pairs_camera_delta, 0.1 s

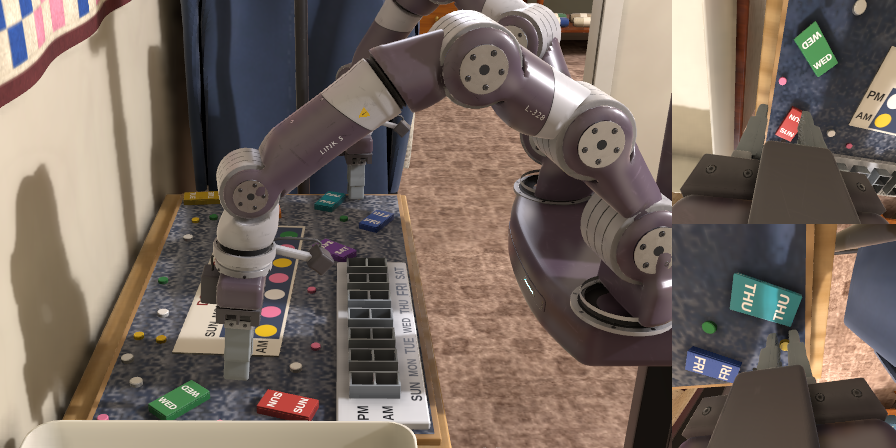R 38 -66 1667, -1 90 43, -11 -43 90, 14. L -116 158 1014, -9 90 42, 0 -42 91, 40. Base. Camera 1466, 0 -90 -43

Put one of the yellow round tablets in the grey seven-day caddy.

R: position x=+0 y=-11 z=-29 grip=-2 | L: position x=+0 y=+0 z=+0 | base forward=+0 left=+0 turn_left=+0.0
